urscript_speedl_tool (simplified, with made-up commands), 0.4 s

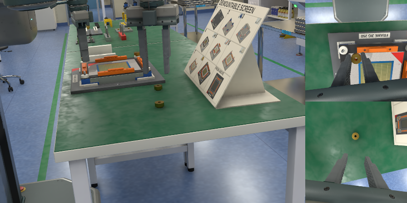R -8 255 995, 0 100 0, 97 0 -23, 46. L -262 281 1333, 0 100 1, -29 -1 96, 26. Base. Camera 385, -2 33 94, 100 7 0

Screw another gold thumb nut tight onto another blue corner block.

right: speedl(in_tool([0.000, 0.000, 0.000, 0.00, 0.00, 0.00]), a=5)
right: rq_move(163)
left: speedl(in_tool([0.037, -0.042, 0.026, -0.01, 0.01, -0.30]), a=5)
left: rq_move(254)
set_base([0.000, 0.000, 0.000])
